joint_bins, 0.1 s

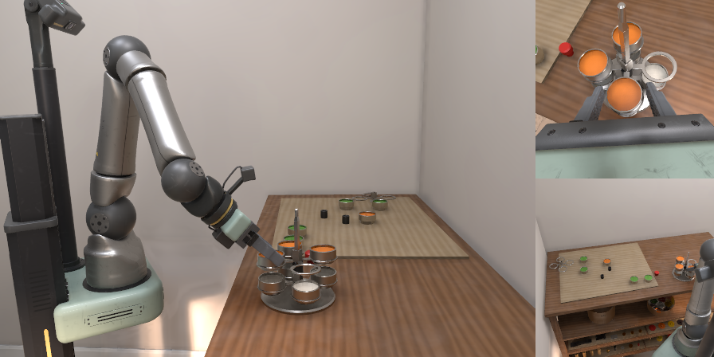R joints 37 10 -42 128 70 52 60, 285 -377 101, 70 -10 -71, -14 -99 0, 62. Torso joints 388. Base. Camera -73 -1094 406, 44 88 -19, 89 -45 -3

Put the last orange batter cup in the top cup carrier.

128 125 127 127 123 128 132 144 128 128 128 128
